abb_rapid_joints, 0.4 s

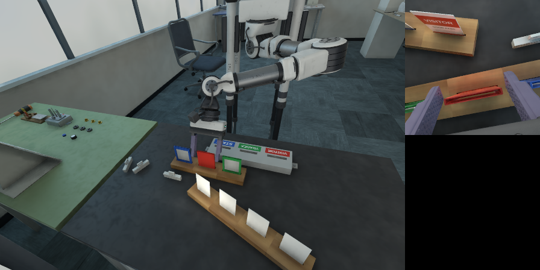R joints -40 96 96 114 114 72 -74, 780 -135 82, 48 -4 -88, -9 -100 0, 75. Torso joints 612. Base. Camera 1205 16 523, -74 -27 -62, -27 96 -9
MoveAbsJ [-40.5,96.3,96.2,114.0,114.4,72.2,-73.9], vmax, fine, tool0;
g_MoveTo 75.0;
Set_torso [611.7];
Set_base [0.0,0.0,0.0];

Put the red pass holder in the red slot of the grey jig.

MoveAbsJ [-40.5,96.3,96.2,114.0,114.5,72.2,-73.9], vmax, fine, tool0;
g_MoveTo 57.0;
Set_base [-0.2,-0.1,0.0];
